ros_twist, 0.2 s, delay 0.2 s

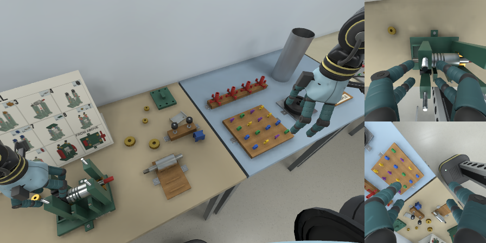R 332 -398 1130, 0 0 -100, -87 50 0, 83, tips 19 -50 131, 19 50 131, -19 50 131, -19 -50 131. L 364 270 1002, 1 1 -100, 16 -99 -1, 37, tips 18 27 131, 19 -27 131, -19 -27 131, -19 27 131. Base. Camera 125 -21 1485, 60 -17 -78, -28 -96 0

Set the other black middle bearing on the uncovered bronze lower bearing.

right_twist: {linear: {x: 0.001, y: -0.002, z: -0.001}, angular: {x: 0.00, y: 0.00, z: 0.00}}
right_gripper: {position: 0.084}
right_thumb: {thumb_x: 0.000, thumb_y: 0.000, thumb_z: 0.000}
right_index: {index_x: 0.000, index_y: 0.000, index_z: 0.000}
right_middle: {middle_x: 0.000, middle_y: 0.000, middle_z: 0.000}
right_ring: {ring_x: 0.000, ring_y: 0.000, ring_z: 0.000}
left_twist: {linear: {x: -0.048, y: 0.165, z: 0.125}, angular: {x: 0.00, y: -0.01, z: 0.89}}
left_gripper: {position: 0.039}
left_thumb: {thumb_x: 0.000, thumb_y: 0.005, thumb_z: 0.000}
left_index: {index_x: 0.000, index_y: -0.005, index_z: 0.000}
left_middle: {middle_x: 0.000, middle_y: 0.000, middle_z: 0.000}
left_ring: {ring_x: 0.000, ring_y: 0.000, ring_z: 0.000}
cmd_vel: {linear: {x: 0.000, y: 0.000}, angular: {z: 0.00}}
